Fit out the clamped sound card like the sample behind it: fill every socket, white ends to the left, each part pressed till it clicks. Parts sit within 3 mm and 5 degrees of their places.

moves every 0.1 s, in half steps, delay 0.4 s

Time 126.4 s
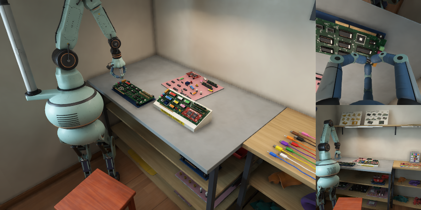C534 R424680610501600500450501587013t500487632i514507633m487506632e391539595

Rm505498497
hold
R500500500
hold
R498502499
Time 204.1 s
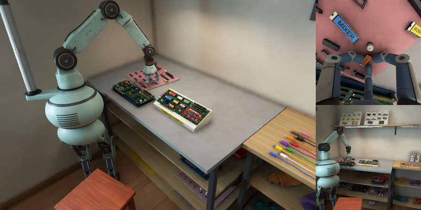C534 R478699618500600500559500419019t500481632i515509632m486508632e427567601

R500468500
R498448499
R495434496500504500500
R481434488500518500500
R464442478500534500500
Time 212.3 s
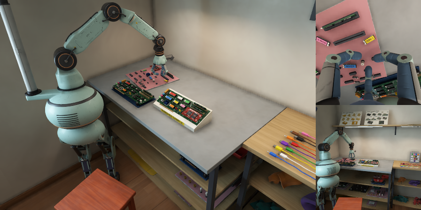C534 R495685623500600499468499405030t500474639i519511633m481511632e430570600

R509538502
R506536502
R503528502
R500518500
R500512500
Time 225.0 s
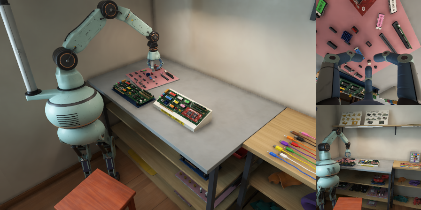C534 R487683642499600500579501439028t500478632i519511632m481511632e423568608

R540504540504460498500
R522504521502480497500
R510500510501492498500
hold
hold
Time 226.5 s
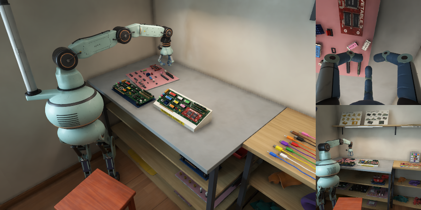C534 R508685663500600500599500515028t500478632i519511632m481511632e437608615

R494538505
R498530503
R499524502
R499514502
R500508500
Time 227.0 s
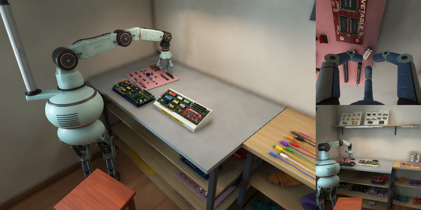C534 R506694665499600500599501515028t500478632i519511632m481511632e436614617

R500504500
hold
hold
Rt500505500i496498500m504497500
hold
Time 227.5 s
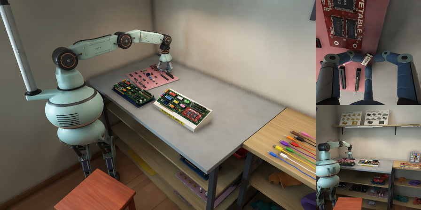C534 R505699666499600500599501515028t500478632i519511632m481511632e436617617

Rt500505500i496498500
Rt500499500i496498500m500500501
Ri495497500m499500500
R500502500t500500499i499499499m501499499
Rt500502499i499499498m503498498
hold
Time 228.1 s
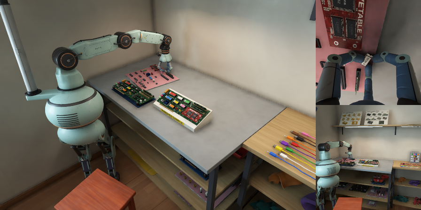C534 R505699666499600500599501515021t500482633i516510633m484510633e436617617

Ri500499499
Rm501498500
hold
Ri500498500
hold
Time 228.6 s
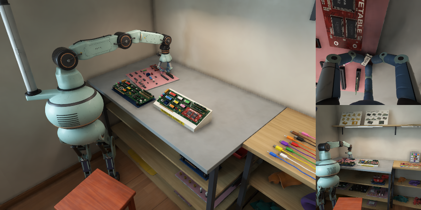C534 R505699666499600500599501515019t500481632i514509632m485509632e436618617

R500496500
R500482500
R500462500
R498442499
R493432492500498500500
R483432480500494500500
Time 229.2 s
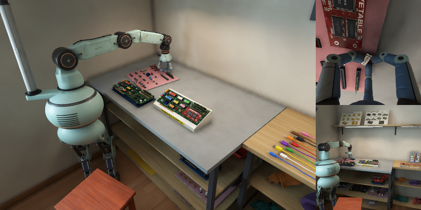C534 R505698666499600500599501515019t500481632i514508632m486509632e436617617

R467446460500492500500
R449470437500486500500
R433486420500482500500
R421496409499480502500
R414500401499478502500
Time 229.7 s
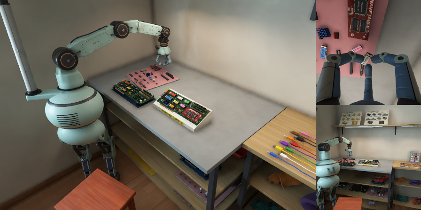C534 R503682663500600500598500518019t500481632i514508632m486509632e434600616

R417502401499478502500
R417500401498478503500
R416500402498478503500
R414502401499478502500
R416502402499478502500
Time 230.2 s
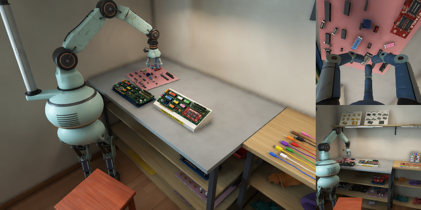C534 R483680639501600501593499536019t500481632i514508632m486508632e422567608

R421502406498480503500
R434504421498484503500
R447506441498486503500
R469504464499492502500
R486504485
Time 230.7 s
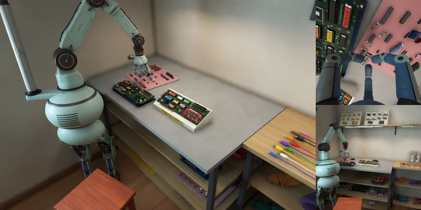C534 R461680613501600501584499554019t500481632i514508632m486508632e411549596

R496502495499498502500
R498502499
hold
hold
R497510500
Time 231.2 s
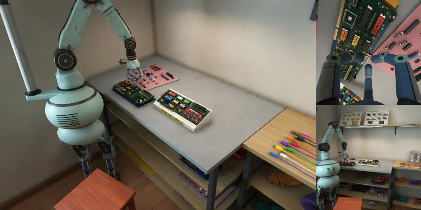C534 R451681601500600500579500561019t500481632i514508632m486508632e406544591

R492522501
R489532504498498499500
R486538505
R489536504
R493530502
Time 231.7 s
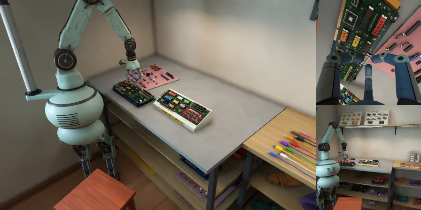C534 R451682601499600500579500562018t500481632i514508632m486508632e407545591

R497524500
R498518499
R500510500
R500506500
R500506500
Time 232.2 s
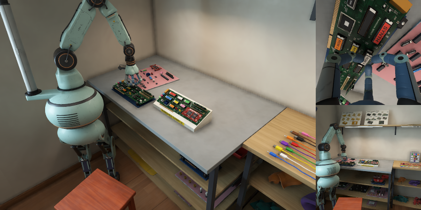C534 R448691602500600499578501562018t500481632i514508632m486508632e411549595

R498508499t500503499m500498499
hold
hold
R500504500502498501500
hold
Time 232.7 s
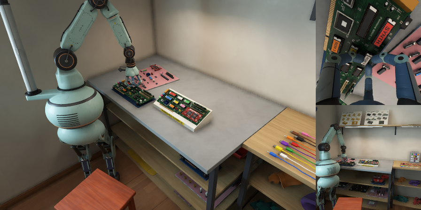C534 R448694602500600499578500562018t500481632i514509632m486509632e414551596

R500502500500500500500
Rt500502500i498498499m502498499
hold
R500504500t500503499i497497498m503497498
R500506500t500507497i492494494m508494495
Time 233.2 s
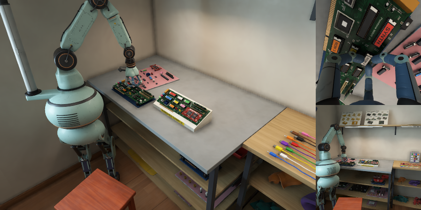C534 R448694602500600500578500563018t500481632i514509632m486509632e414552596

R500510500t500512494i487490489m513490490
R500514500t500513493i487488488m513489488
R500516500i490488490
R502516501m509488491
R502518501
hold
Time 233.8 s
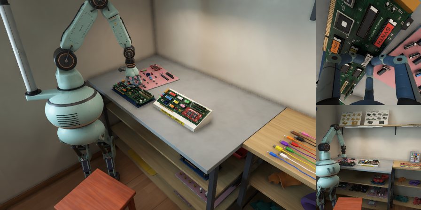C534 R448695602500600500578500563013t500482631i508510630m492510630e414552596

hold
R502514501t500506498i495494496m505494496
R502508501t500500501i499500500m501500500
R502504501t500499500i500500501m500500501
R502498501i501500500m500500499
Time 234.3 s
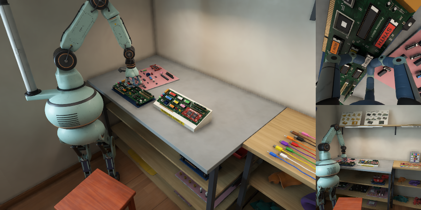C534 R448695602500600499578501563012t500483629i506510629m493510629e415553597

R502486501i500500499m500500499
R500472500i499500499
R500460500t500501501i503501501m497501501
R502454501500496500500t500502502i505500502m495500502
R502464507500484500500t500501503i506499503m494499503
R502482514500468500500i505498502m495498502
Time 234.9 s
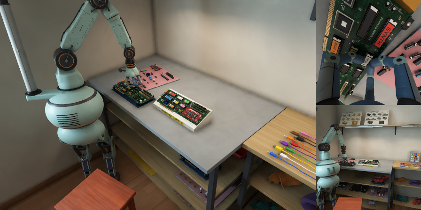C534 R448694602500600500578500563013t500482629i507510629m493511629e414552596

R505494524500444500500i504499502
R508498533500424500500
R508500539500412500500
R508502539500406500500
R510500540500402500500
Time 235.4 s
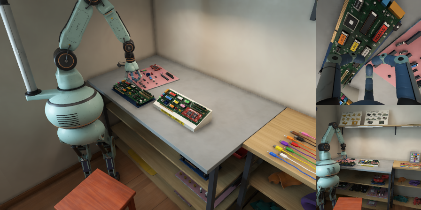C534 R448685604500600500569500572017t500483632i513510631m487510632e407546594

R509500542502402501500
R509502542502406501500
R510500540500404500500
R508500539500404500500
R508500539500404500500
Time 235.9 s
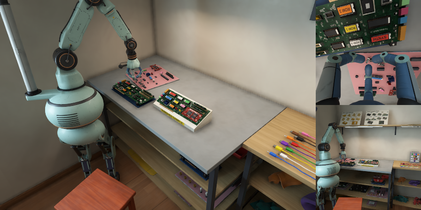C534 R451684614500600500494500600018t500483632i515509632m486509632e407548598

R509500542502404501500
R510500540502408501500
R508500533500422500500
R505500526500438500500
R504500515501460498500
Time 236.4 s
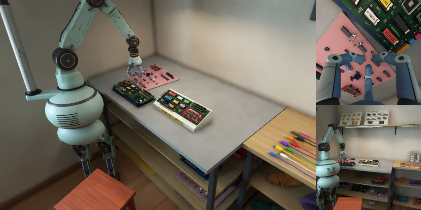C534 R453685625500600499418500557018t500483632i515509632m486509632e407551603

R502500507501480498500
R500500503502492501500
hold
R500500500500500500500
hold
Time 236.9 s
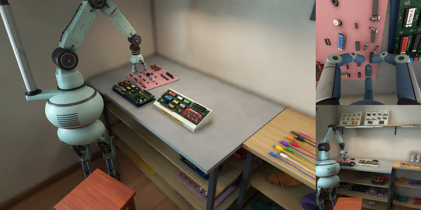C534 R455685633500600500400500494018t500483632i515509632m486509632e408553606

hold
R502512497
R506524495
R510534493
R512540491
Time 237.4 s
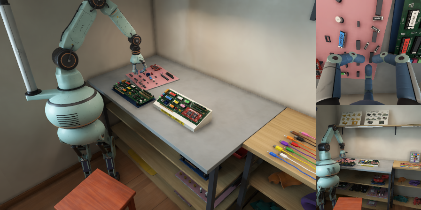C534 R455685633500600500400500490018t500483632i515509632m486509632e408553606

R509542492
R505538494500498500500
R501528498
R500520500
R500514500
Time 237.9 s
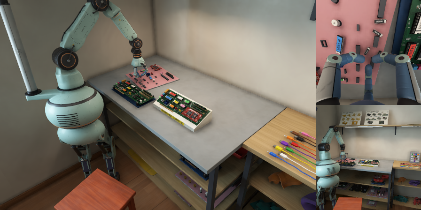C534 R457691632500600500400500490018t500483632i515509632m486509632e412558608

R500508500
hold
hold
Rt500505500i496497500m504497500
hold
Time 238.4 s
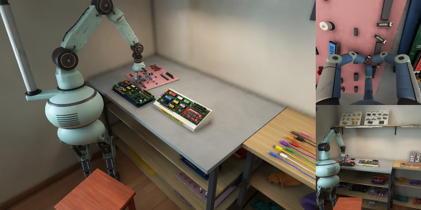C534 R457699631500600500401500490018t500483632i515509632m486509632e416563610

Ri496497500
Rt500499500i496497500
Ri496497500m499500500
Rt500499500i495497499
Rt500501500i499499498m502499499
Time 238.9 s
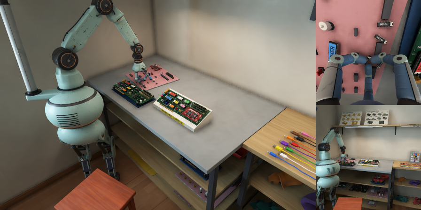C534 R457699631500600500401500490011t500487632i512507633m488507632e416563610

Rt500502499
Ri500499498
Ri500498499m501498499
Ri500498500
hold
